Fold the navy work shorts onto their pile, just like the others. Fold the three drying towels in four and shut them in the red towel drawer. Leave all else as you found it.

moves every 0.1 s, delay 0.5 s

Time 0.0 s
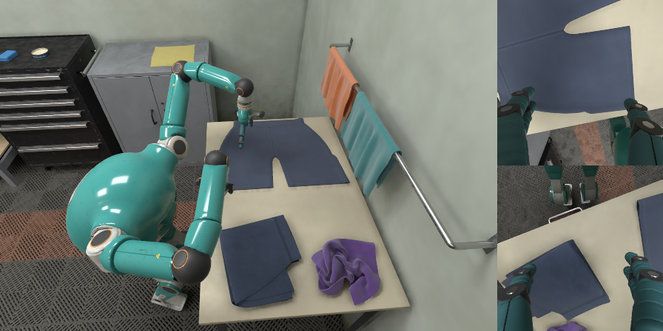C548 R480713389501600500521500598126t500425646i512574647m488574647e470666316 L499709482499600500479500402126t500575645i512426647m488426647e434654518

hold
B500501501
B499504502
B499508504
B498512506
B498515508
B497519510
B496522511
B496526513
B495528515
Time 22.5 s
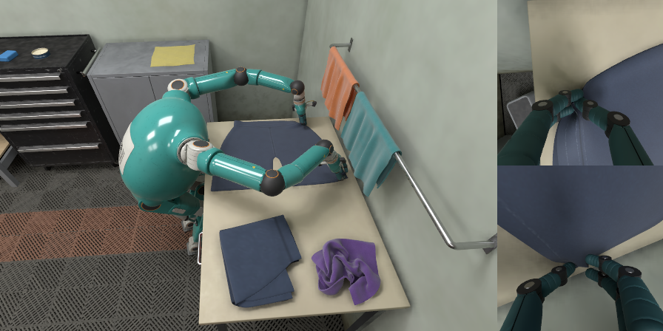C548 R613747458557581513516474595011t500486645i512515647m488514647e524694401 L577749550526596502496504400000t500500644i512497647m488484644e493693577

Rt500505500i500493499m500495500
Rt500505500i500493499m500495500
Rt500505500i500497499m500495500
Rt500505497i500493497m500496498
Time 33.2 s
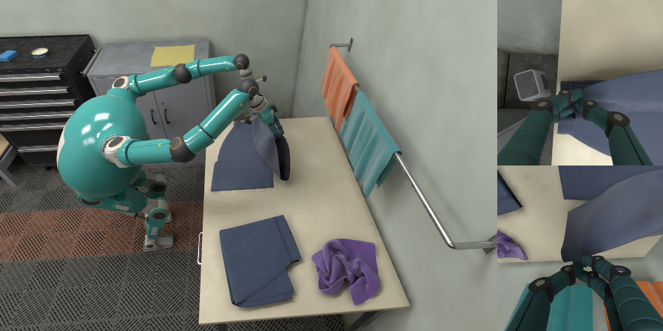C548 R533682453551586504492500600000t500496645i512507648m488499646e448670418 L515711544535594503508500400000t500500644i512496647m488485644e424676554

hold
hold
hold
hold
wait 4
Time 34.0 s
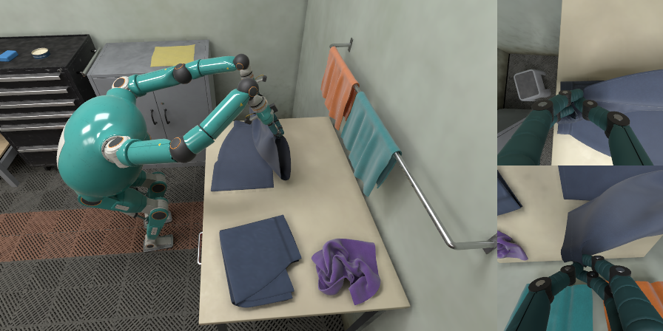C548 R533682453551586504492500600000t500496645i512507648m488499646e448670418 L515711544535594503508500400000t500500644i512496647m488485644e424676554

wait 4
R495502500 L499501500
R489505499 L495504500500499499500
R483509498 L491507500500499498500
R480511498501500501500 L489509501500500497500
R479512498 L490509500500500497500
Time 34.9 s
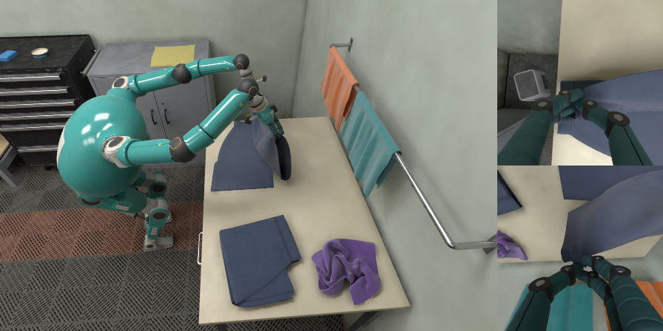C548 R533682453551586504492500600000t500496645i512507648m488499646e448670418 L515711544535594503508500400000t500500644i512496647m488485644e424676555

R480513498 L490510499500500498500
R481514498500500501500 L490509499500500498500
R481515498500500502500 L490508500500500498500
R482516499 L491508500500500498500
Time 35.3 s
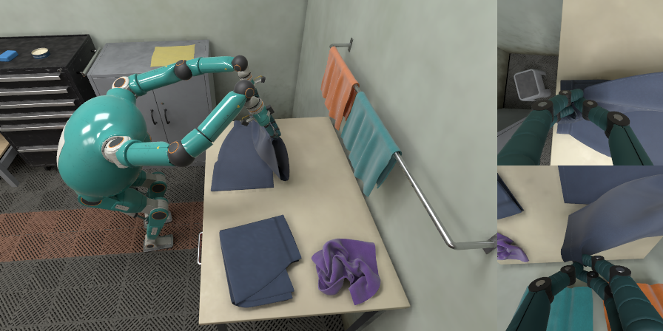C548 R528685453551586504492500600000t500496645i512507648m488499646e445672410 L513713544536593503509500400000t500500644i512496647m488485644e423676569

R482517499500500502500 L491508499500500498500
R483517498 L491507499500500498500
R483517498500500502500 L491507499500500498500
R483517498 L492507500500500498500
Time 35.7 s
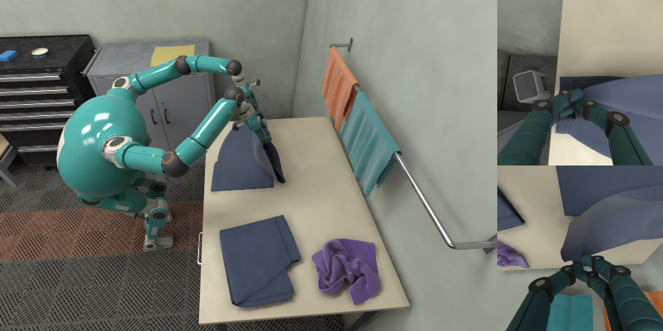C548 R519691452550586504492500600000t500496645i512507648m488499646e442675402 L508718544540592504509500400000t500500644i512496647m488485644e421677579

R483517499500500502500 L492507500500500498500
R483518499e490499489 L492507500500500498500
R483518499500500502500e490500489 L492508499500500498500
R483517498 L492508499500500497500
